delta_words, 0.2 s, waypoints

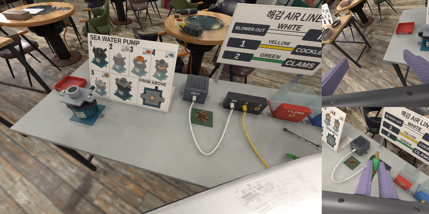R 419 96 173, -25 61 75, 95 0 32, 14. L -534 155 67, -35 51 79, 93 27 24, 128. Base. Head -17 50. Camera 521, 0 77 64, 100 0 0

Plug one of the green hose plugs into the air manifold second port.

R away 1 close 13 L right 0 B500500500
